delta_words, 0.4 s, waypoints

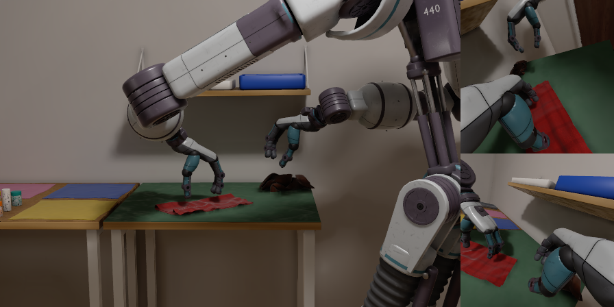R 140 304 2036, -38 92 11, -52 -31 79, 44, tips 21 26 153, 30 90 154, 6 91 154. L -88 392 1970, 0 100 1, -80 1 -60, 83, tips 21 -6 153, 30 -110 155, 6 -110 155. Base. Camera 1202, 0 14 99, 100 1 0

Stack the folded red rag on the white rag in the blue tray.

R right 0 close 1t500501500 L down 29 away 1 tipaway 0 open 1t500500500i500500500m500500500 B500500500
